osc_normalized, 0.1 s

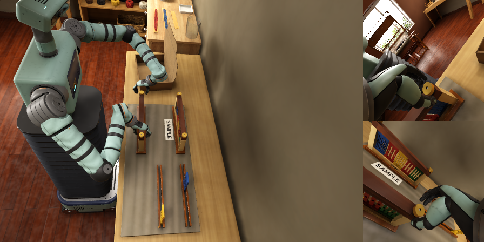R 365 -102 983, 1 0 -100, 98 -18 1, 42, tips 12 12 104, 20 66 106, 5 67 105. L 363 205 983, 0 0 -100, 99 -17 0, 42, tips 13 -12 104, 20 -67 105, 5 -66 105. Base. Camera 353 -841 2058, 17 60 -78, 99 -9 14

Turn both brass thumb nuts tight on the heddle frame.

[-0.003, -0.008, 0.066, 0.000, 0.000, 0.000, -0.04, 0.000, 0.000, 0.000, 0.000, 0.000, 0.000, 0.000, 0.000, 0.000, -0.006, 0.004, 0.070, 0.000, 0.000, 0.000, -0.05, 0.000, 0.000, 0.000, 0.000, 0.000, 0.000, 0.000, 0.000, 0.000, 0.000, 0.000, 0.000]
